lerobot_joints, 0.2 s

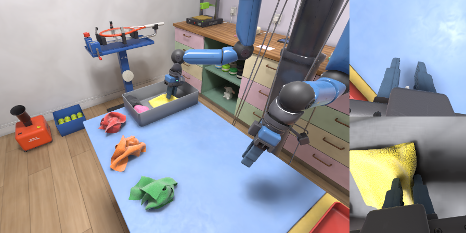R joints 36 -11 102 9 -79 53, 369 -387 32, 26 -1 -97, -97 0 -26, 19. L joints 3 -9 117 8 -85 -61, 466 203 141, 41 -11 -91, -80 -52 -30, 26. Torso joints 777. Base. Camera 850 402 607, -42 -66 -62, -83 56 -3
{"right_j1.pos": 36.3, "right_j2.pos": -10.8, "right_j3.pos": 102.1, "right_j4.pos": 8.7, "right_j5.pos": -79.0, "right_j6.pos": 53.0, "right_grip.pos": 21, "left_j1.pos": 2.5, "left_j2.pos": -8.5, "left_j3.pos": 117.2, "left_j4.pos": 7.6, "left_j5.pos": -84.8, "left_j6.pos": -61.5, "left_grip.pos": 27, "t1.pos": 777.1, "forward.pos": 0.0, "left.pos": 0.0, "turn_left.pos": 0.0}

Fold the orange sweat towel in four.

{"right_j1.pos": 35.9, "right_j2.pos": -10.3, "right_j3.pos": 101.9, "right_j4.pos": 7.5, "right_j5.pos": -81.0, "right_j6.pos": 53.7, "right_grip.pos": 26, "left_j1.pos": 2.5, "left_j2.pos": -8.5, "left_j3.pos": 117.2, "left_j4.pos": 7.6, "left_j5.pos": -84.8, "left_j6.pos": -61.4, "left_grip.pos": 27, "t1.pos": 777.1, "forward.pos": 0.0, "left.pos": 0.0, "turn_left.pos": 0.0}
